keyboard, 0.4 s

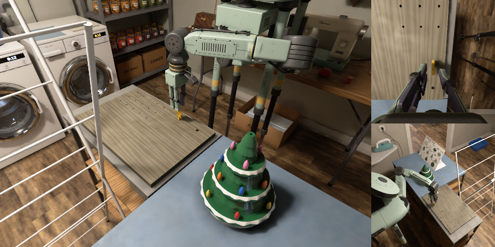R -24 488 722, 0 100 0, 68 0 73, 28. Base. Camera 591, 0 63 77, 100 -1 0

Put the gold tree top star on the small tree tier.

> d1 f33
